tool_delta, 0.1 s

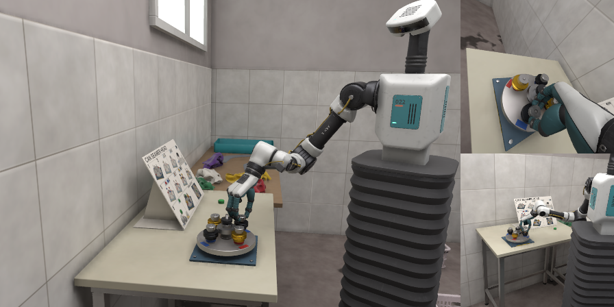R 48 430 1090, 1 100 0, -80 1 -60, 23, tips 16 29 124, 24 67 125, 6 67 125, -10 41 57, -22 41 52. Base. Camera 1379, 0 20 98, 100 -2 0

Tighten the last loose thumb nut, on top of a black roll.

R500502500499500561485t500509498i499496499m500495499r500501499l500500499 B500500500
